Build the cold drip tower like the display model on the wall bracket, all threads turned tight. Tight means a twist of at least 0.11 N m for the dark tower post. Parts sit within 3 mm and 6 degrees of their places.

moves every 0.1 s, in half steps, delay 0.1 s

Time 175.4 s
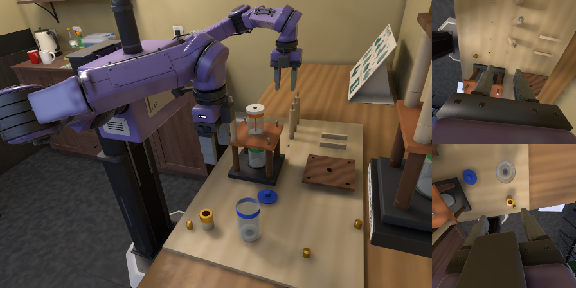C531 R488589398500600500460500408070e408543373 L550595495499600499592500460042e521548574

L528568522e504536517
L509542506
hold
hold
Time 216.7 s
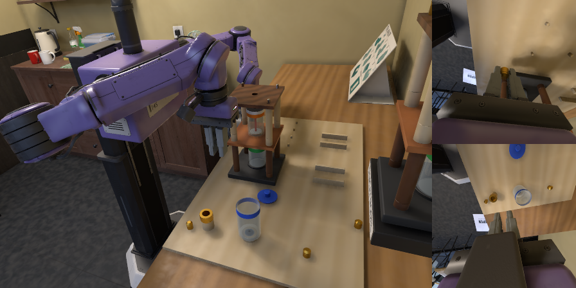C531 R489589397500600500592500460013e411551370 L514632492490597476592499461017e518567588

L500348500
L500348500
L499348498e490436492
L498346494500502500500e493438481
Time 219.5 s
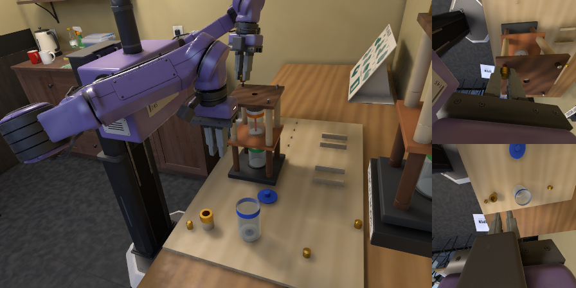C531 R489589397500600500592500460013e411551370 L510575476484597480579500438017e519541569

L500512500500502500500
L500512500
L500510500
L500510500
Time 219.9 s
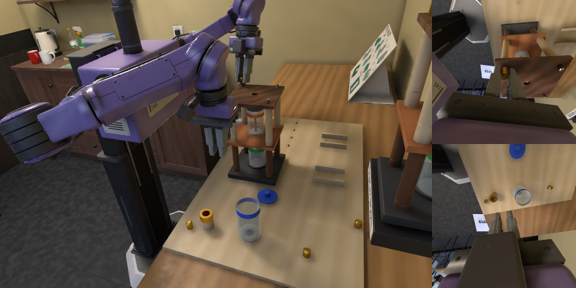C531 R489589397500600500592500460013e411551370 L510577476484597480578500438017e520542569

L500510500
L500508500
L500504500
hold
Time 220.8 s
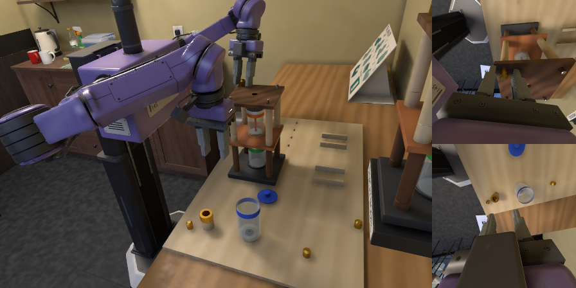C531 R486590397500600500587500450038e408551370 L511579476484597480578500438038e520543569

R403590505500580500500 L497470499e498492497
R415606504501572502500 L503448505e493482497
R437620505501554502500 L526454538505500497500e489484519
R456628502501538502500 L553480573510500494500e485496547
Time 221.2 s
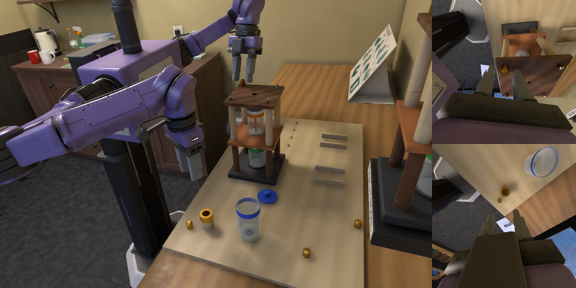C531 R469605398501600499554499416038e391561369 L510575476484597480578500438038e520541569

R473632503500522500500 L575510604514500489500e485514569
R488628503500512500500 L585530619516500488500e483526577
R495608503 L588540624516500488500e481534578
R498582501 L588544624517500486500e477536576
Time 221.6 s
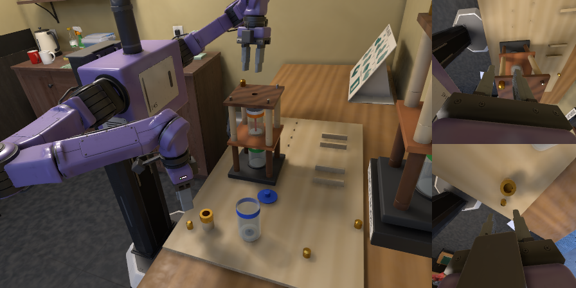C531 R463629398500600500537500407038e384569371 L522574492490599486578500438038e517543579

R499546498 L590544623517500486500e476538570
L585546619517500486500e476540563
R500502500 L564552592513500491500
L539554558508500495500
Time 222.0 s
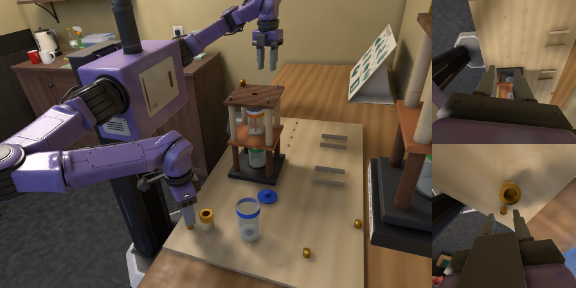C531 R463640398500600500537500407038e385570371 L537582514497600496578500438038e512550592

L519540526505500497500
L507520507
hold
hold
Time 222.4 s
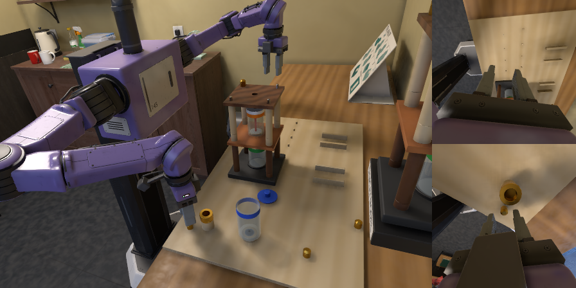C531 R463640398500600500537500407038e385570371 L542589521500600500578500438038e511554597

hold
R501516502
R500534500
R498546501
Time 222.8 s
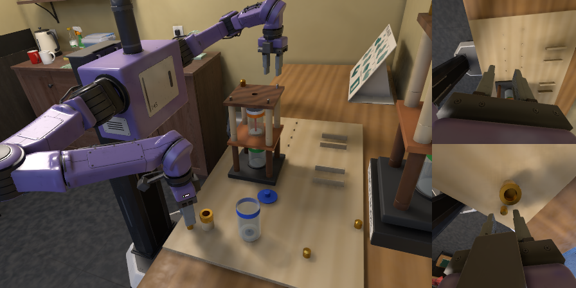C531 R463640398500600500537500407038e385570370 L542589521500600500578500438038e511554596

R500544500
R500530500
hold
hold
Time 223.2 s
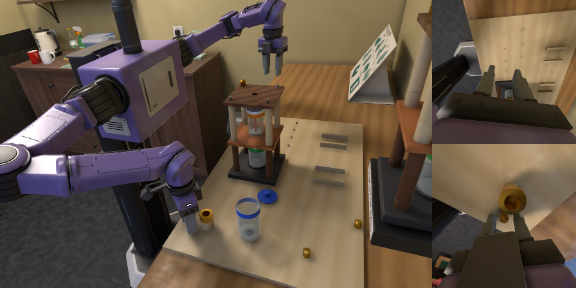C531 R463648398500600500537500407038e387570370 L542589521500600500578500438038e511554596

hold
R500500500500500500462
R500500500
hold
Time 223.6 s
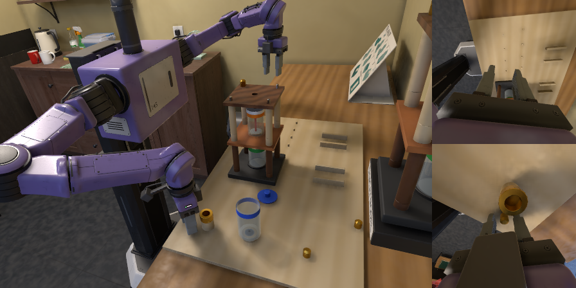C531 R463648398500600500537500407017e387570370 L542589521500600500578500438038e511554596

hold
R500496500
R500474500
R500446500
R501408502
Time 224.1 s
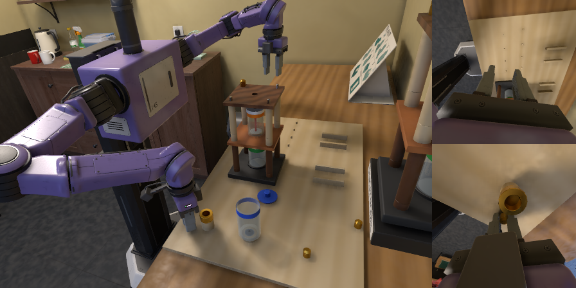C531 R463647398500600500537500407017e387570370 L542589521500600500578500438038e511554596

R502380503
R509364513
R518362524
R529368541
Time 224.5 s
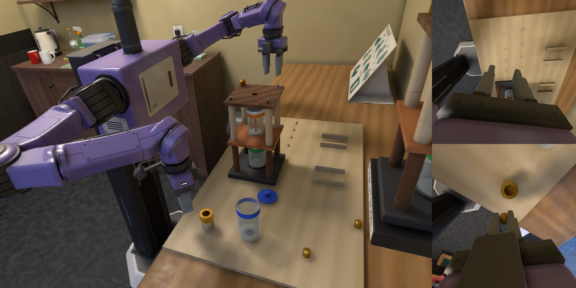C531 R463628399501600500537500407017e384569371 L542589521500600500578500438038e511554596

R540376555e573438489
R552388571
R560400583
R565408591
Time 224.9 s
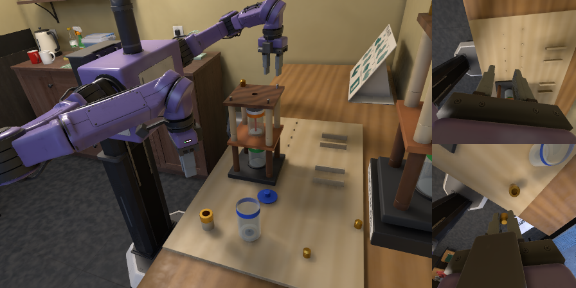C531 R470605407500600499537500407017e396558369 L542589521500600500578500438038e511554596

R567412595
R568412596e604414540
R568414596e599420551
R568414596e594426561
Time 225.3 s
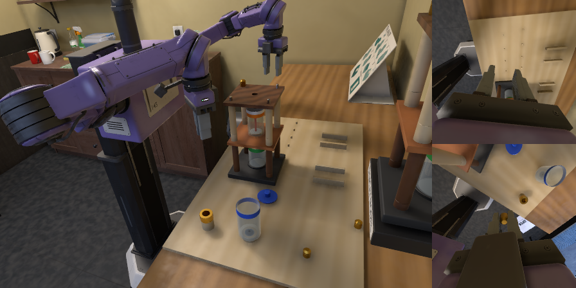C531 R481588424500600499537499407017e415541374 L542589521500600500578500438038e511554596

R570416595e587430570
R571426597e585438578
R567444595e578450578
R550486570e559478552
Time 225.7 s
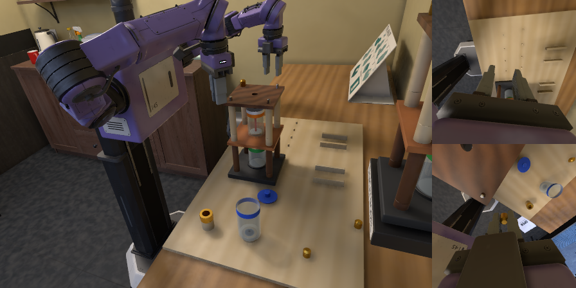C531 R493574441499600499537500407017e431528386 L542589521500600500578500438038e511554596

R529522541
R511534514
hold
hold
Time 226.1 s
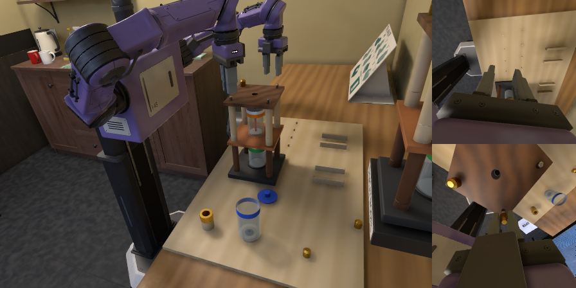C531 R500574451500600500537500407017e439526393 L542589522500600500578500438038e511554596

hold
hold
hold
hold
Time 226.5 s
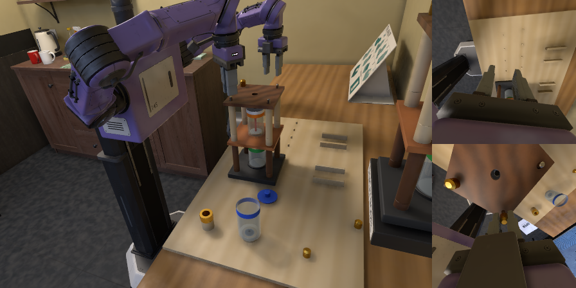C531 R500575451500600500537500407017e439527393 L542589521500600500578500438038e511554596

R500500500
R498502501
hold
R500504500
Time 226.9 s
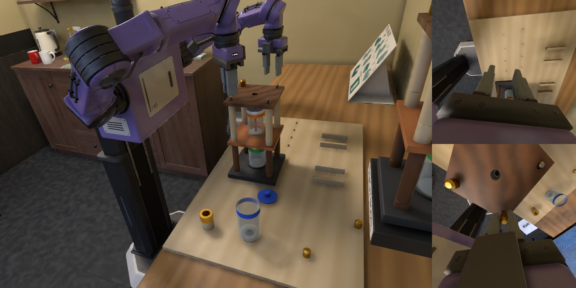C531 R500575451500600500537500407017e439526393 L542589521500600500578500438038e511554596

R500506500
R500510500
R500512500
R500512500
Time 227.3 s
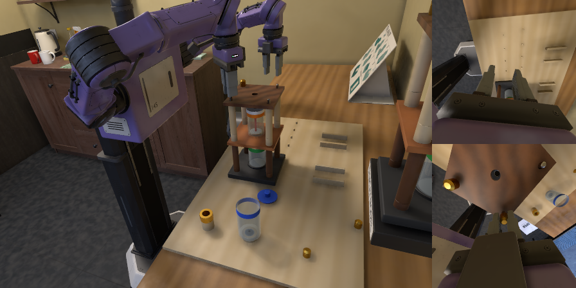C531 R500576451500600500537500407017e440527393 L542589521500600500578500438038e511554596

R500510500
R500510500
R500512500
R500512500
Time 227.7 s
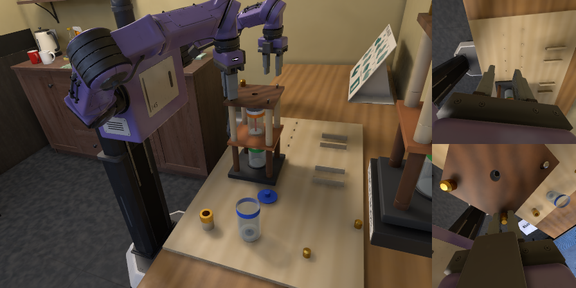C531 R500578451500600500537500407017e440528392 L542589521500600500578500438038e511554596

hold
hold
hold
R500502500500500500521
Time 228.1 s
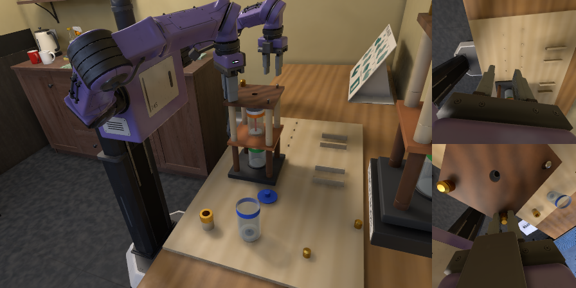C531 R500579451500600500537500407017e440528392 L542589521500600500578500438038e511554596

hold
hold
hold
R498484501
R500458500e494486506
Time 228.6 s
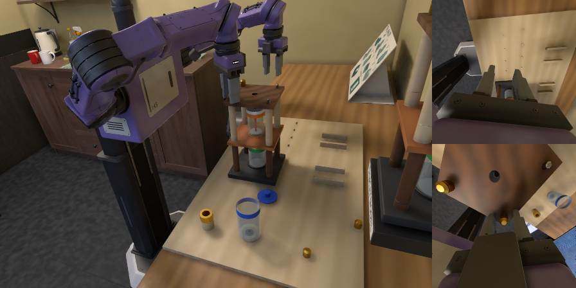C531 R500580451500600500537500407038e440528392 L542589521500600500578500438038e511554596

R505432485e489480509
R514416463500498500500e485480507
R525444434500494500500e487498494
R537502410500492500500e494528473
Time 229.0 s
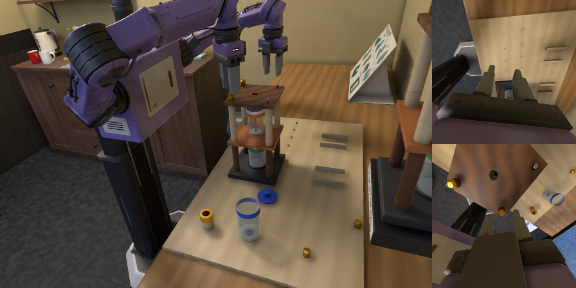C531 R502568447500600500537500407038e438525393 L542589521500600500578500438038e511554596

R543558392500490500500e500556455
R546586386500490500500e502570451
R546590386500490500500e503572456
R545590388500490500500e504570462
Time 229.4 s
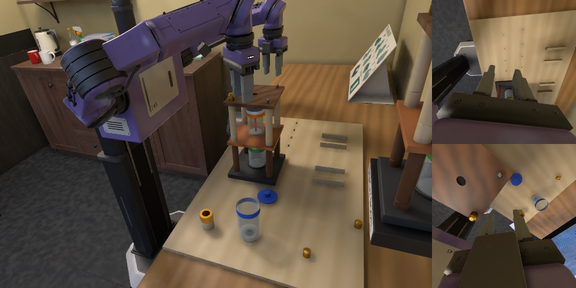C531 R508575431500600500542500409038e438533387 L542589521500600500578500438038e511554596

R545590388499490498500e506568468
R547590387499490498500e507566474
R546590386499490498500e511566481
R547590387497490499500
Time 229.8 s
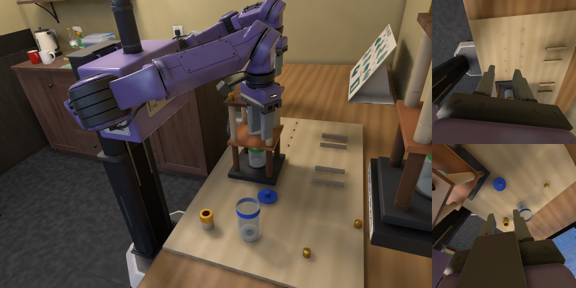C531 R517591411500600501548501412038e439545381 L542589521500600500578500438038e511554597

R547590387497490499500
R547590387499490498500
R545590388499490498500
R544592391499490498500
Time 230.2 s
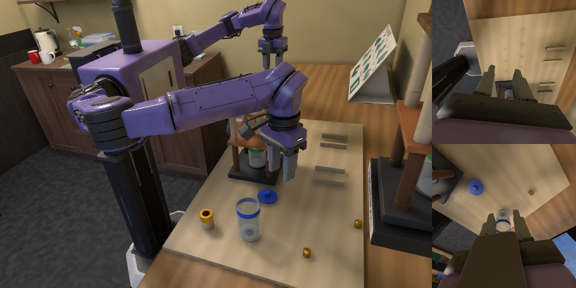C531 R526607391499600501553501415038e443556380 L542589521500600500578500438038e511554596

R541602400499490498500e541560524
R536616418498492497500e545568526
R526616443498494497500e538564526
R516600469e522552519
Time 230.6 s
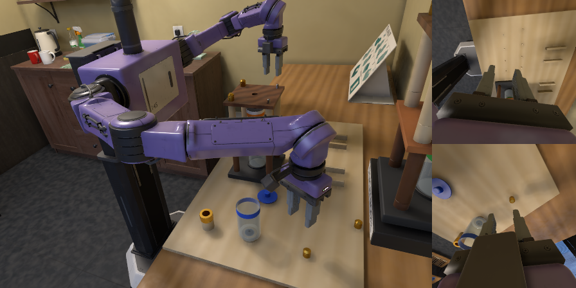C531 R533626372499600501558502419038e450566384 L542589521500600500578500438038e511554596

R507568488
R503536498
hold
hold
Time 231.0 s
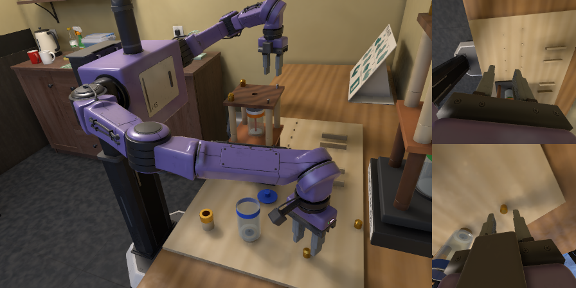C531 R535640368500600500559501420038e454574387 L542589521500600500578500438038e511554596

hold
hold
R501516502
R500532504
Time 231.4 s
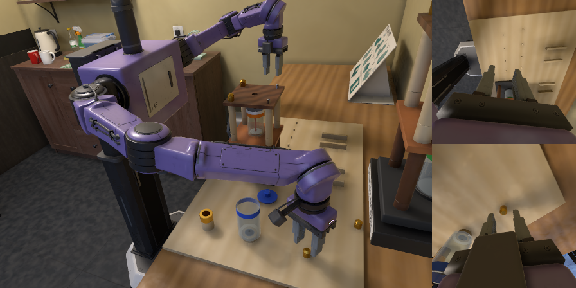C531 R535640368500600500559500420038e454574387 L542589521500600500578500438038e511554596

R500544504
R501542502
R500528500
hold
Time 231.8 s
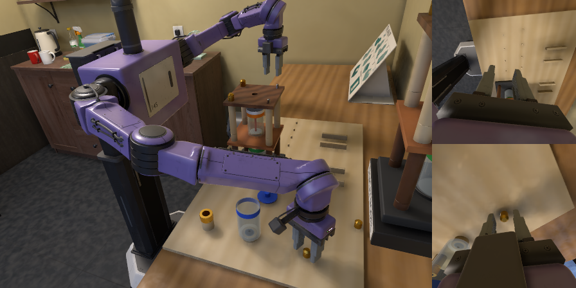C531 R535647369500600500559500420038e455576388 L542589521500600500578500438038e511554596

hold
hold
R500498500500500500462
hold
hold
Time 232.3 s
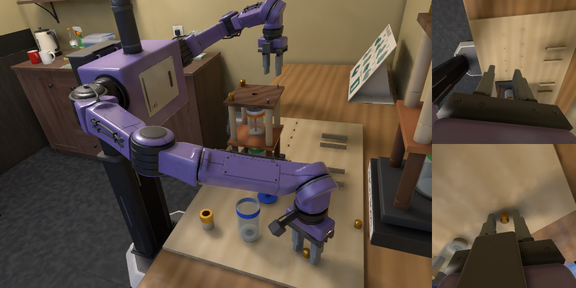C531 R535648369500600500559500420038e455577388 L542589521500600500578500438038e511554596

hold
R500496500
R500472500
R500442500
